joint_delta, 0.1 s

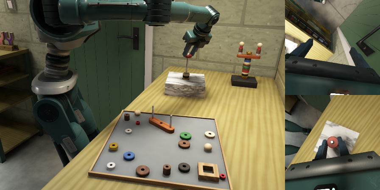R joints 92 17 -98 58 -53 72 -73, 560 -12 186, -16 53 -83, 96 29 0, 31. L joints -5 111 21 122 116 -91 37, 330 350 305, 0 0 -100, 0 100 0, 110. Torso joints 458. Base. Camera 220 -1041 436, 11 91 -40, 99 -12 1

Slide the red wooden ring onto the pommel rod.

R493489485500480487508469 L499500500500500500500500 B500500500
